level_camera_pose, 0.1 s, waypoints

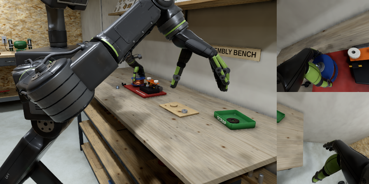R 147 142 564, 0 100 0, 99 0 -13, 96, tips 15 -12 123, 21 106 124, 4 106 125, -13 107 122, -28 104 102. L 0 363 1617, 4 100 -4, -63 -1 -78, 90, tips 15 4 124, 21 -104 125, 4 -99 125, -13 -99 122, -28 -104 102. Base. Camera 435, 0 27 96, 100 1 0
R537536391500600500599500487096t500500500i500500500m500500500r500500500l500500500 L500591654504600496437499422090t500500500i500500500m500500500r500500500l500500500 B500500500

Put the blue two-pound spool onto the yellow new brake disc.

R537535391 L500589654503600496437499422096t500506499i500494497m500494500r500493499l500492495
